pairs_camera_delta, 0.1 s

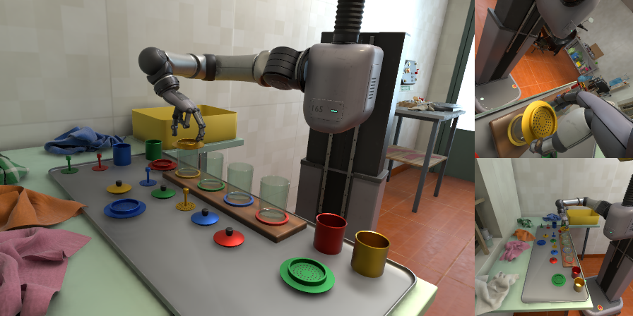R -130 -61 825, -5 95 30, 89 18 -41, 64, tips 13 1 105, 20 78 105, 6 77 105, -9 36 47. Base. Camera 327, 6 -95 -30

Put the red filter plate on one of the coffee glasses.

position x=-30 y=-31 z=+22 rotation rx=+0.4 ry=-6.7 rz=-2.1 grip=+5 thumb thumb_x=+0 thumb_y=-2 thumb_z=+0 index index_x=+0 index_y=+2 index_z=+0 middle middle_x=+0 middle_y=+3 middle_z=+0 ring ring_x=+0 ring_y=+0 ring_z=+5 | base forward=+0 left=+0 turn_left=+0.0
